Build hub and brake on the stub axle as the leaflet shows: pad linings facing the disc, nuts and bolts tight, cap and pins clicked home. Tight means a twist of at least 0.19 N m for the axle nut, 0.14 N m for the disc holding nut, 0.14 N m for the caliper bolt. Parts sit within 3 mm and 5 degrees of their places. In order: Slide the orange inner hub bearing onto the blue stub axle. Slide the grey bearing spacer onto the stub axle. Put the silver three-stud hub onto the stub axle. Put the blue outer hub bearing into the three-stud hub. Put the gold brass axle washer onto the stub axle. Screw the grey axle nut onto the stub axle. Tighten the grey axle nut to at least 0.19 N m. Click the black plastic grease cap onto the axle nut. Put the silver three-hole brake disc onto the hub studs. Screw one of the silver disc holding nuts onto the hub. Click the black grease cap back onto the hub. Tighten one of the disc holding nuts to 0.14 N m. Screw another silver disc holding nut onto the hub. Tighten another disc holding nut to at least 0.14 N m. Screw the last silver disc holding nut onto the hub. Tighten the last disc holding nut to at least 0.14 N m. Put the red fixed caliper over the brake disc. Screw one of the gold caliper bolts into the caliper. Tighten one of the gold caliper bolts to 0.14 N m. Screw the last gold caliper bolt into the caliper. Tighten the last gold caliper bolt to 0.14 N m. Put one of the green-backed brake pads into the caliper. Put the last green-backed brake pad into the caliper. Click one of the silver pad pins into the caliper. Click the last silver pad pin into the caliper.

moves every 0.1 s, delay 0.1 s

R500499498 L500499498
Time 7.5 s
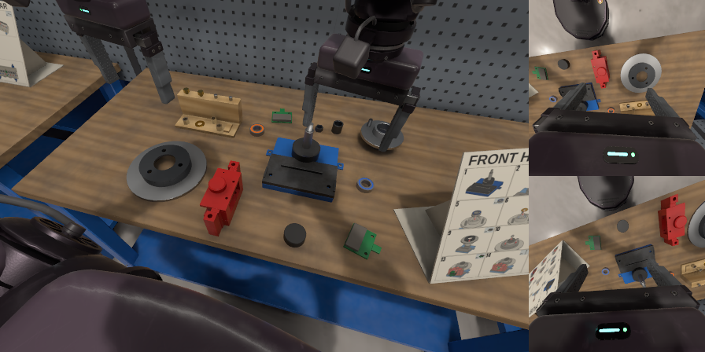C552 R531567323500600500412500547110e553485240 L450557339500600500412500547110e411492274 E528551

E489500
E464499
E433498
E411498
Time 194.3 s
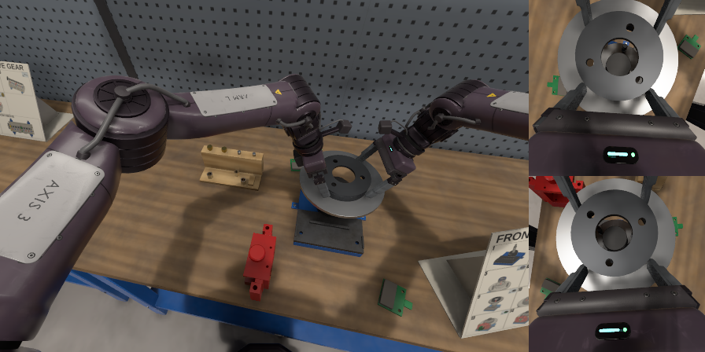C551 R568638357452588501500499600110e608541283 L540637357539592502502501400110e457550306 E500550

R473493497 L524492495
R473492497 L523491495
hold
hold
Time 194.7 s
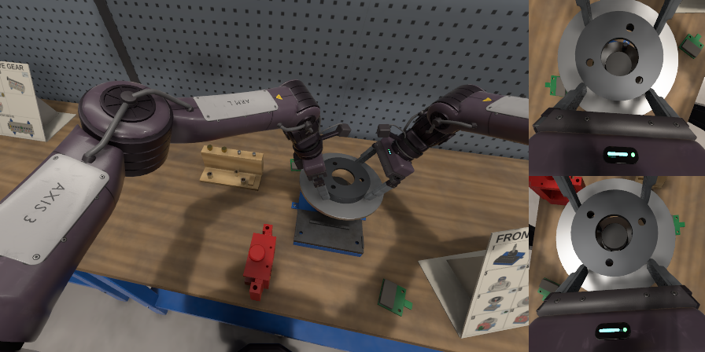C551 R568639357452588501500499600110e608542284 L540639357539592502503501400110e457551306 E500550

hold
R472488496 L523487495
R472489497501496508500 L522488495
R472491497 L522490495502499491500
R471493497501495508500 L522491495
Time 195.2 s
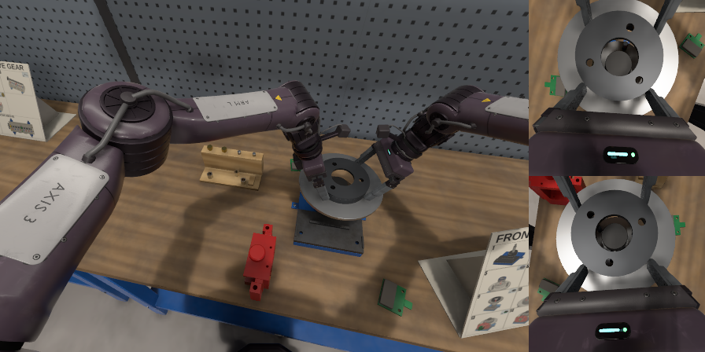C551 R568640358452588501500499600110e607542284 L540639357539592502503501400110e457551306 E500550

R471494496501495508500 L521492494501499491500
R470494496501494507500 L521492494501498490500
R470495497501494507500 L521493494502498490500
R469496496501494508500 L521494495502498490500
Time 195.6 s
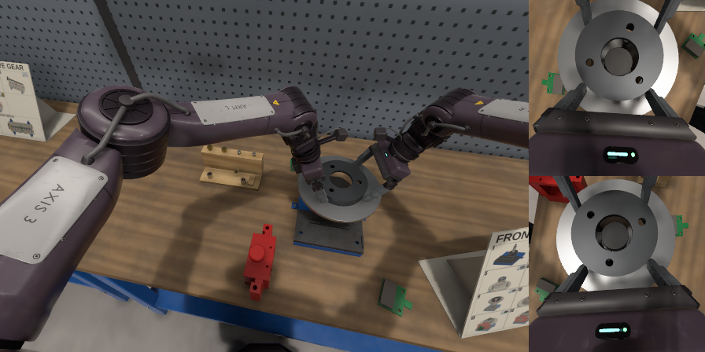C551 R567643358453588500497499600110e606543286 L539642356539592503506501400110e455553306 E500550

R471497496 L522494496
R472498496 L524494496
R472498496 L524494496
R472496495 L524494496
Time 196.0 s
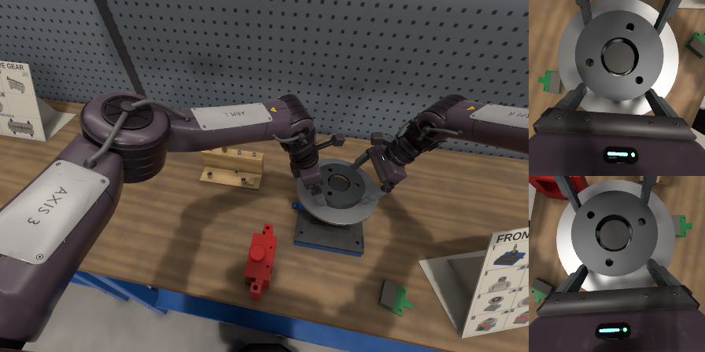C551 R567646358453588499496499600110e605545287 L539646356539592504507501400110e455555306 E500550

R471494496 L524492496
R471492496 L524489497
hold
L524485496
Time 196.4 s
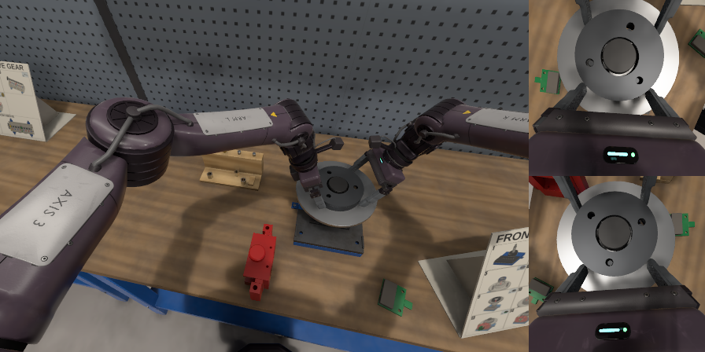C551 R566648358453588499496499600110e605546287 L538648356539592504507501400110e456556306 E500550

hold
hold
R472490496 L525486496
R472491496 L525486497502500491500
R472491496500496508500 L525487496
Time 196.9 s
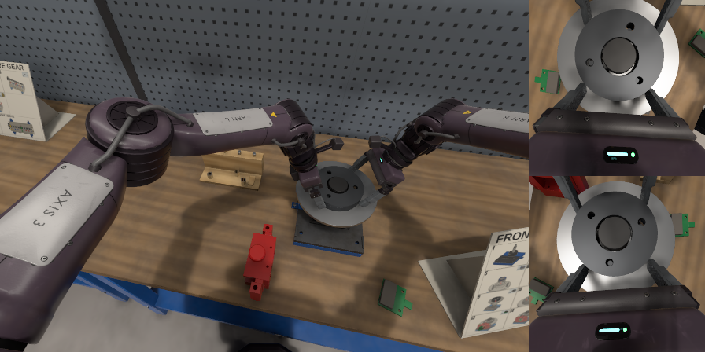C551 R566648358453588499496499600110e605547288 L538648356539592504507501400110e456556306 E500550

R473491496500495509500 L525487496501499491500
R472492496 L525488496
R472494495 L525488497502500491500
R472494495 L525489497
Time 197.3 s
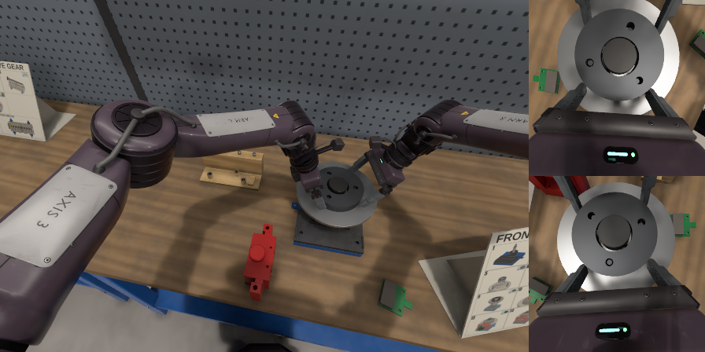C551 R567649358452588498495499600110e604547288 L539649356538593504508501400110e457557306 E500550

R472494495 L525489496
R471494495 L525491496
R471494495 L525492496
R472493495 L525491497502500491500
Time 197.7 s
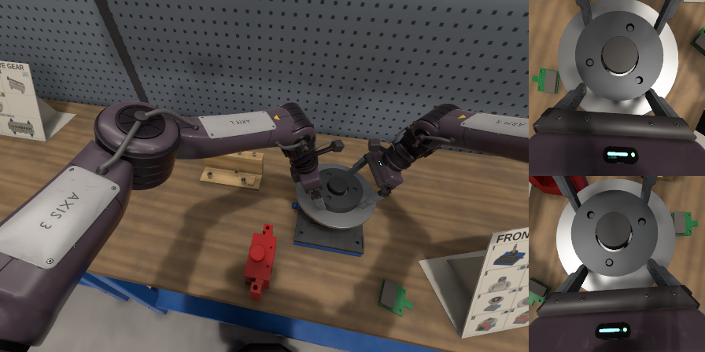C551 R567651358452588499495499600110e604549289 L539651356538593504508501400110e458558306 E500550

R472492495 L525489497
R471491495 L525487496
hold
hold
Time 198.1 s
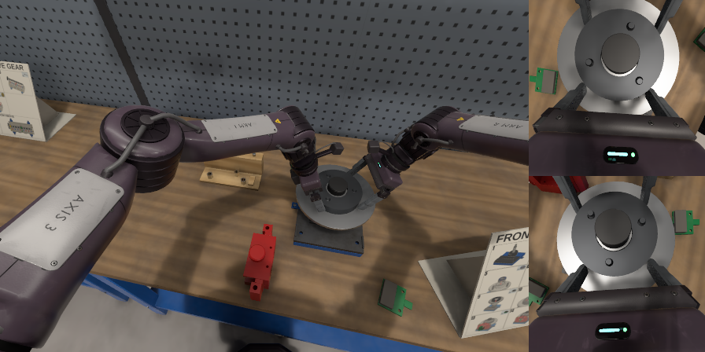C551 R567652358452588499495499600110e604549289 L539652356537593504508501400110e459558305 E500550

R471490495500496509500 L525486496
R471491495 L525487496501500491500
R471494495 L525490496
R471496495 L525492496
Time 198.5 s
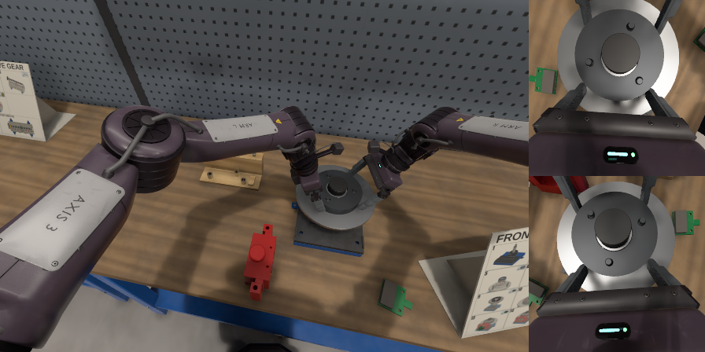C551 R567653358452587498495499600110e603550289 L539653356537593503508500400110e460559305 E500550

R471496495 L525493496
R471496495 L525492496
R471495495 L525491496
R471494495 L525490496
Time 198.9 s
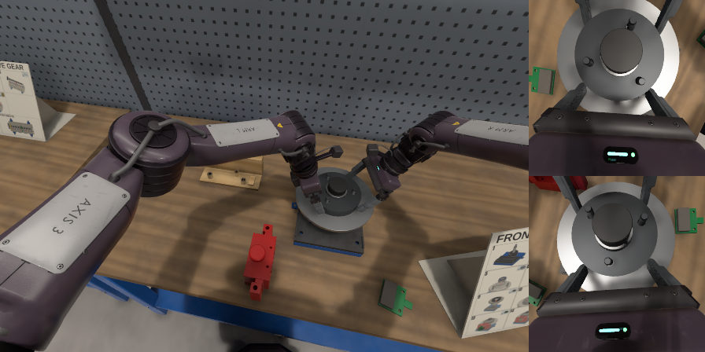C551 R567656358452587498495499600110e603552290 L539656356537593503508500400110e461561305 E500550

R471494495 L525490496
R471495495 L525491496
R470495495 L525491496
R470496495 L525492496
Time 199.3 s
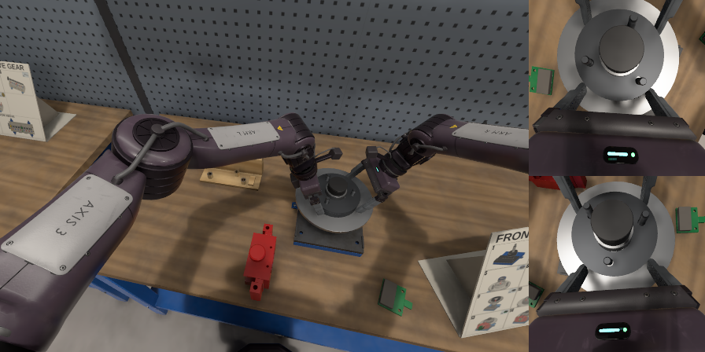C551 R567657359451587499495499600110e602553291 L539657357537593504508501400110e461562305 E500550

L525493496
hold
hold
R474496495500496508510 L521493497501500492510
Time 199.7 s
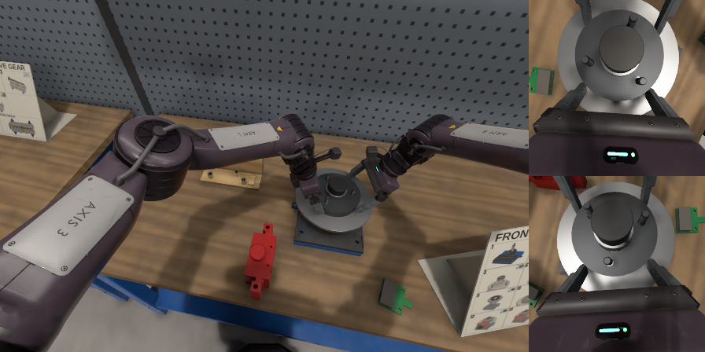C551 R567657359451587499495499600110e602553292 L539657357538593504508501400110e461562306 E500550

R478496496 L517494497
R482496496 L513494497
R487496497 L508494497
R492496497 L503495498
